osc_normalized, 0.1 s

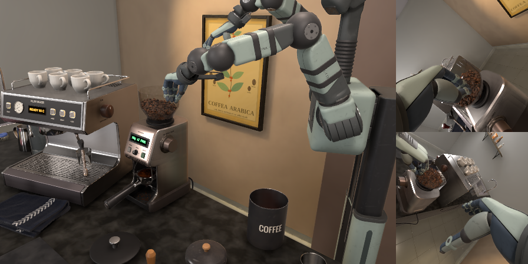R 465 53 475, 0 0 -100, 100 0 0, 81, tips 13 -10 103, 18 89 104, 3 90 105, -11 90 102. L 570 240 359, 26 -19 -95, -71 63 -32, 0, tips 16 -36 103, 17 -45 106, 6 -43 105, -10 -43 100. Camera 270 1164 613, 22 -91 -35, -97 -24 1

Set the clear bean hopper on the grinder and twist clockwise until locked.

[0.000, 0.000, 0.000, 0.000, 0.000, 0.000, -1.00, 0.000, 0.000, 0.000, 0.000, 0.000, 0.000, 0.000, 0.000, 0.000, 0.000, 0.000, 0.000, 0.021, 0.029, 0.006, 0.004, 0.003, -0.123, 1.00, 0.000, 0.000, 0.000, 0.000, 0.000, 0.000, 0.000, 0.000, 0.000, 0.000, 0.000, 0.000]
